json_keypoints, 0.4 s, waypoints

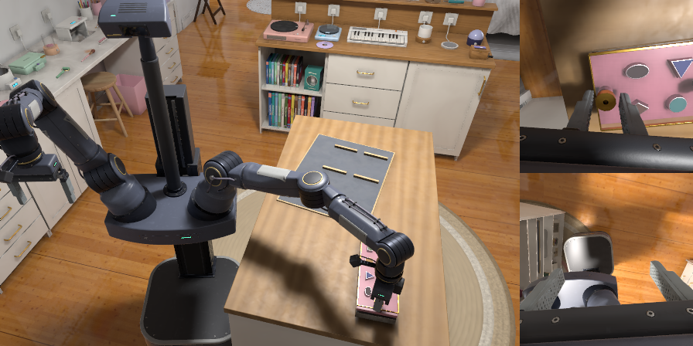R 397 -203 1284, 0 0 -100, 0 -100 0, 110. L 501 646 958, 0 0 -100, -90 44 0, 32. Base. Camera 1144 317 1983, -76 1 -65, 2 100 -1
{"right": {"points": [396.8, -202.7, 1404.2, 396.7, -137.7, 1284.1, 396.6, -267.7, 1284.2]}, "left": {"points": [500.8, 646.2, 1078.5, 477.2, 657.3, 958.4, 524.1, 634.3, 958.5]}, "base": [0.0, 0.0, 0.000]}

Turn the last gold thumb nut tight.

{"right": {"points": [396.7, -202.9, 1404.2, 396.7, -137.8, 1284.2, 396.6, -267.8, 1284.1]}, "left": {"points": [501.0, 645.8, 1078.0, 475.3, 639.3, 958.0, 526.0, 652.2, 957.9]}, "base": [0.1, 0.0, 0.000]}
